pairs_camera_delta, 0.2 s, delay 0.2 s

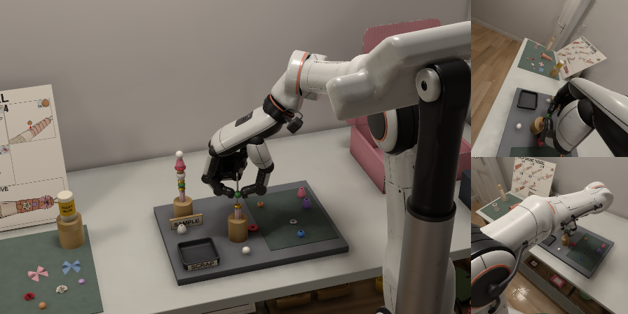R 4 81 1592, 2 90 43, -99 -4 12, 1, tips 25 50 154, 26 81 157, 9 62 100, -14 58 90, -30 57 81. Camera 1016, -3 -85 -52

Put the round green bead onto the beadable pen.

position x=+0 y=+15 z=+9 rotation rx=+0.2 ry=+0.0 rz=+0.1 grip=-1 thumb thumb_x=+0 thumb_y=-1 thumb_z=+0 index index_x=+0 index_y=+1 index_z=+0 middle middle_x=+0 middle_y=+0 middle_z=+1 ring ring_x=+0 ring_y=+0 ring_z=+1 little little_x=+0 little_y=+0 little_z=+1
